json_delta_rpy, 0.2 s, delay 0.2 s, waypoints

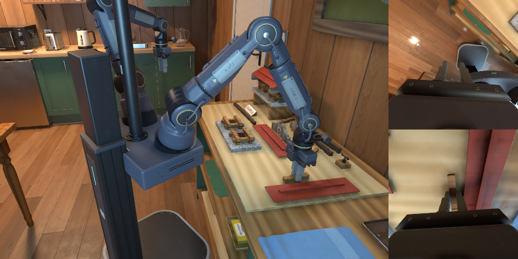R 350 -495 34, 0 0 -100, -42 -91 0, 15. L 316 326 283, 0 0 -100, 0 -100 0, 29. Base. Camera -418 -873 610, 55 71 -44, 78 -62 -1

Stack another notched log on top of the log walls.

{"right": {"position": {"x": 10.6, "y": 70.7, "z": 28.5}, "rotation": {"roll": 0.2, "pitch": -0.1, "yaw": 0.6}, "grip": 0.00}, "left": {"position": {"x": -0.1, "y": 1.2, "z": -0.3}, "rotation": {"roll": 0.1, "pitch": 0.0, "yaw": -0.7}}}
